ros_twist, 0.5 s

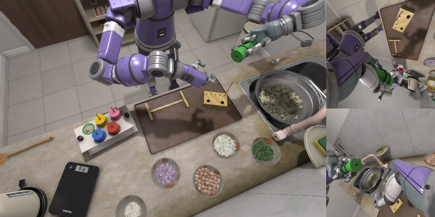R 473 51 325, -36 83 -42, 93 32 -18, 24, tips 17 18 107, 17 71 108, 6 44 75, -10 40 66. L 487 158 399, 27 -96 -7, 68 14 72, 32, tips 17 -22 124, 23 -69 125, 6 -69 125, -10 -43 56. Base. Camera 814 -256 855, -42 13 -90, 34 94 -2

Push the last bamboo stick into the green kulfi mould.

right_twist: {linear: {x: 0.006, y: 0.134, z: -0.106}, angular: {x: -0.58, y: -0.64, z: 0.54}}
right_gripper: {position: 0.007}
right_thumb: {thumb_x: 0.001, thumb_y: 0.012, thumb_z: -0.001}
right_index: {index_x: 0.002, index_y: -0.013, index_z: -0.001}
right_middle: {middle_x: 0.000, middle_y: 0.000, middle_z: 0.000}
right_ring: {ring_x: 0.000, ring_y: 0.000, ring_z: 0.000}
left_twist: {linear: {x: 0.045, y: 0.207, z: 0.000}, angular: {x: 0.29, y: -0.87, z: 0.22}}
left_gripper: {position: 0.017}
left_thumb: {thumb_x: -0.003, thumb_y: 0.000, thumb_z: -0.002}
left_index: {index_x: 0.000, index_y: 0.000, index_z: 0.000}
left_middle: {middle_x: 0.000, middle_y: 0.000, middle_z: 0.000}
left_ring: {ring_x: 0.000, ring_y: 0.000, ring_z: 0.000}
cmd_vel: {linear: {x: 0.000, y: 0.000}, angular: {z: 0.000}}
